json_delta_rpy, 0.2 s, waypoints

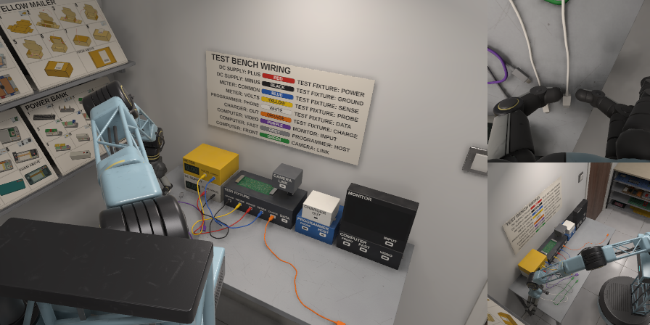R 857 330 13, 1 5 -100, 19 98 5, 23, tips 0 -24 158, 30 125 157, 0 22 160, -30 122 159. Base. Camera -403 -237 975, 85 12 -52, 15 -99 2

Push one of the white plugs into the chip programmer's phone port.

{"arm": {"position": {"x": 0.3, "y": -0.8, "z": -8.3}, "rotation": {"roll": 0.1, "pitch": -0.2, "yaw": 0.0}, "thumb": {"thumb_x": 0.0, "thumb_y": -0.2, "thumb_z": 0.0}, "middle": {"middle_x": 0.0, "middle_y": 0.2, "middle_z": 0.3}, "ring": {"ring_x": 0.0, "ring_y": 3.3, "ring_z": -3.3}}}
